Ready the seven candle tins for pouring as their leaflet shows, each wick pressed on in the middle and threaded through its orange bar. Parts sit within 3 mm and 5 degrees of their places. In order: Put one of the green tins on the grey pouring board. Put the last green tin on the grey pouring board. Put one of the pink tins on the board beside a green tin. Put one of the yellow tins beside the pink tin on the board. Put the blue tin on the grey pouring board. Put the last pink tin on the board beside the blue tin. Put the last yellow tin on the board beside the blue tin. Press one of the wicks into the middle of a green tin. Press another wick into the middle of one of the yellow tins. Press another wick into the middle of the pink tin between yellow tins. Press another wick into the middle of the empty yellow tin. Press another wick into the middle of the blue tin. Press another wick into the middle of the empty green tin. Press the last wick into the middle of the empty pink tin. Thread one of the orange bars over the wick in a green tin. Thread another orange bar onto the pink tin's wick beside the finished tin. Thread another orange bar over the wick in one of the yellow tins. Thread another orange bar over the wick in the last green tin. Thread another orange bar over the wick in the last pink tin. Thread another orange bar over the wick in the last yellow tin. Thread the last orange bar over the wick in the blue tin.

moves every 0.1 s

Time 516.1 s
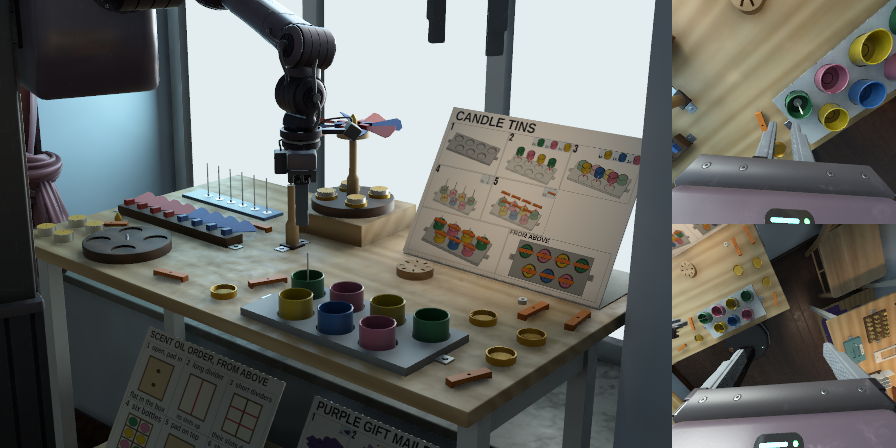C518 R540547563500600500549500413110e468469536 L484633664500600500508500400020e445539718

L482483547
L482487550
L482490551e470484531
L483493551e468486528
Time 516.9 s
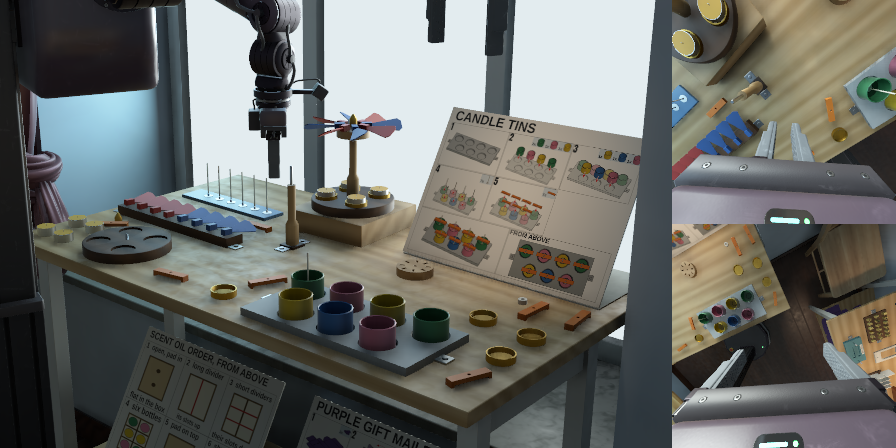C518 R540547563500600500549500413110e468468536 L470627710500600500508500400020e414528744

L484499552
L484500552
L483500552
L483501551
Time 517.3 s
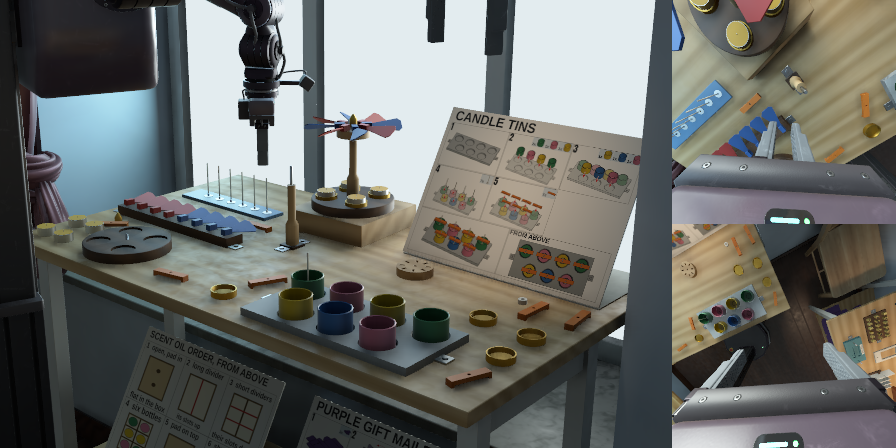C518 R540547563500600500549500413110e469469536 L463627733500600500507500400020e399527749

L483502551e480495504
L483502551
L483502551
L483503550
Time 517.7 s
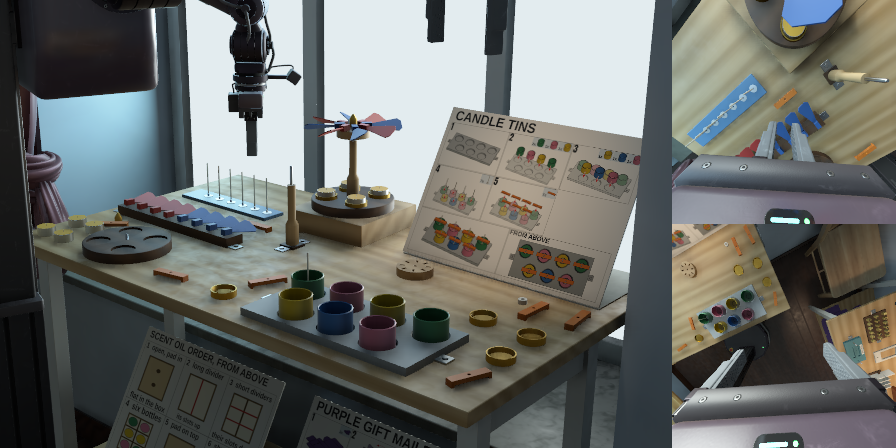C518 R540547564500600500549500413110e468469536 L455628756500600499508499400020e390525751

L482504550
L481504550
L479505550
L478507549
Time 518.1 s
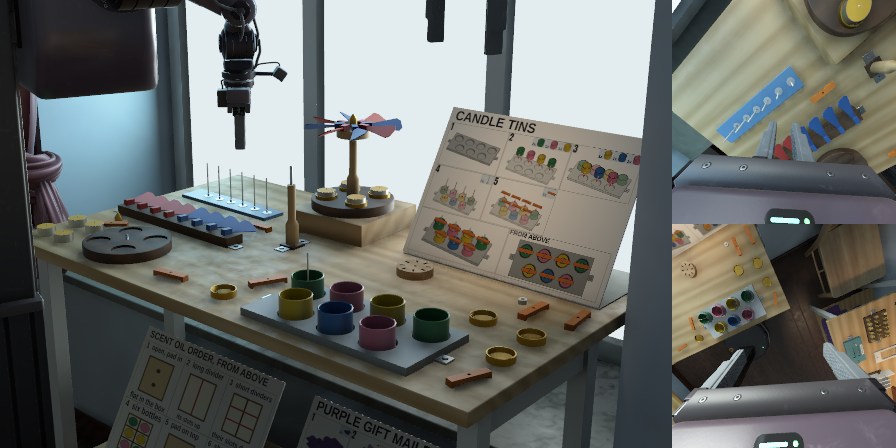C518 R540547564500600500549500413110e468469536 L446631778500600499508499400020e387526751

L478508547e508502498
L476510545
L473512543
L469517536
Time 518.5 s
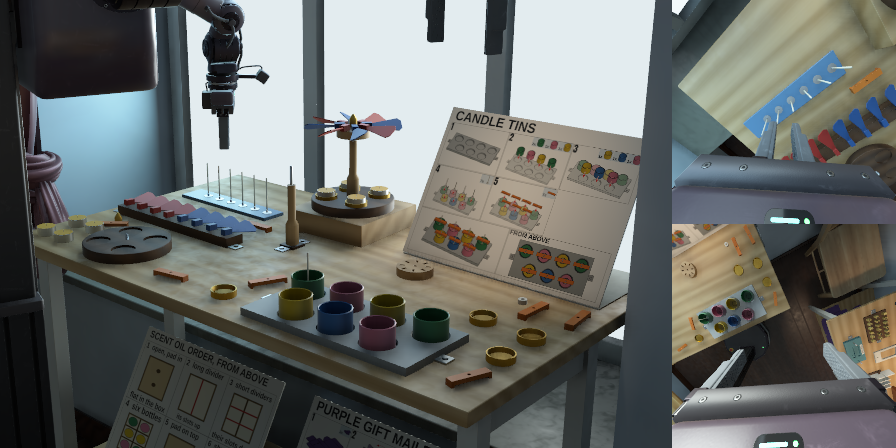C518 R540547564500600500549500413110e468469536 L435636798500600499508499400020e390529750

L470519528
L475516517
L483512508
L491506502
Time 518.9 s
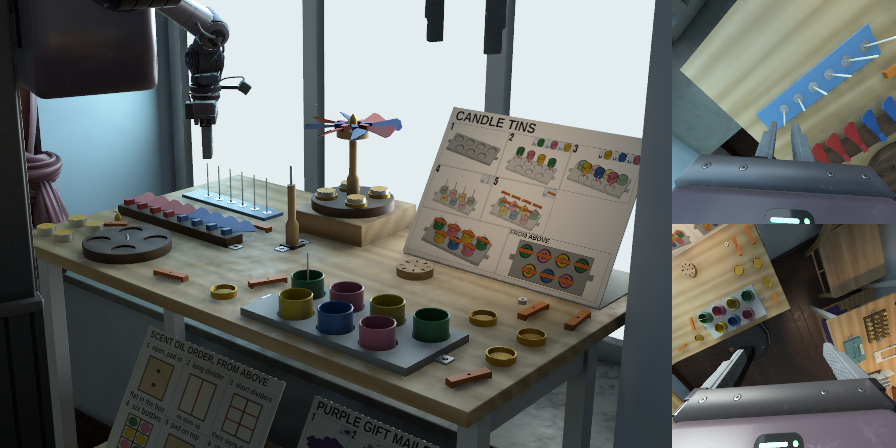C518 R540547564500600500549500413110e468469536 L426643805500600499508499400020e392534750

hold
L499499498
hold
hold
hold
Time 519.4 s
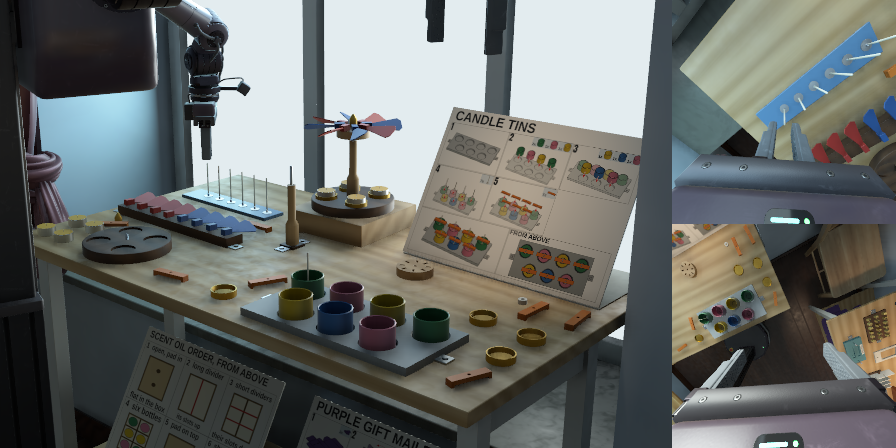C518 R540547564500600500549500413110e468469536 L426643805500600500508500400020e391534750

L499499498
hold
hold
L500498498
hold
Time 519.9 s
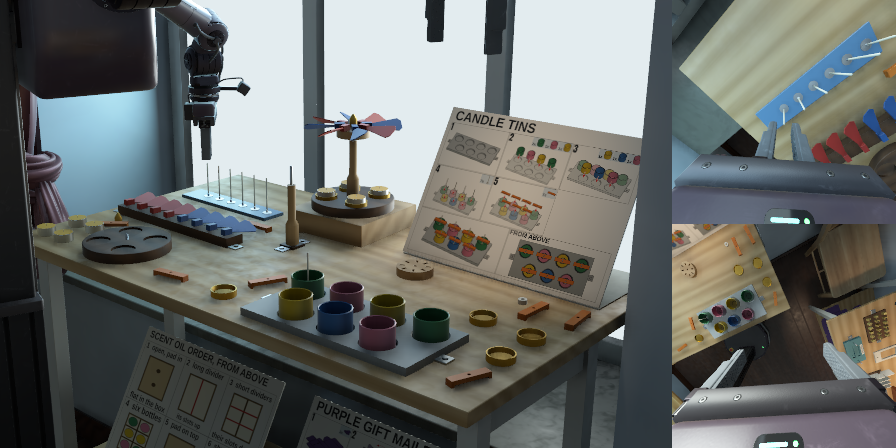C518 R540547564500600500549500413110e468469536 L426643805500600500508500400020e391534750

hold
L499506498
L499514498
L499518499
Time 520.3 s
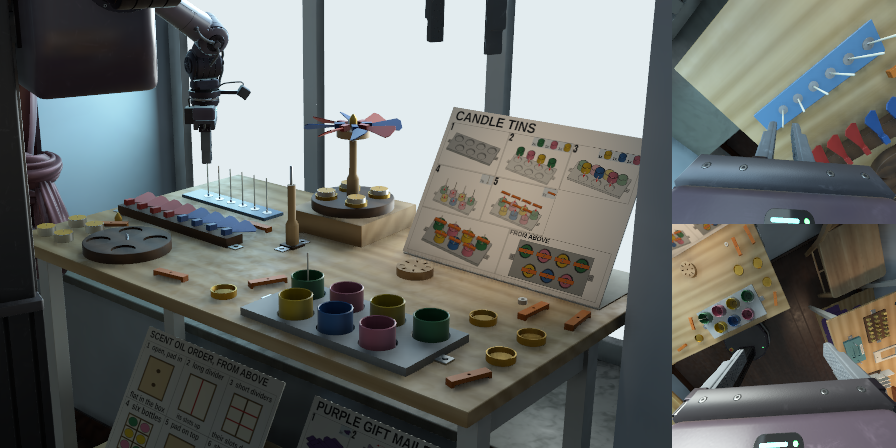C518 R540547564500600500549500413110e468469536 L426645805500600500508500400020e393536749

L499518499
L499514499
L499508499
hold
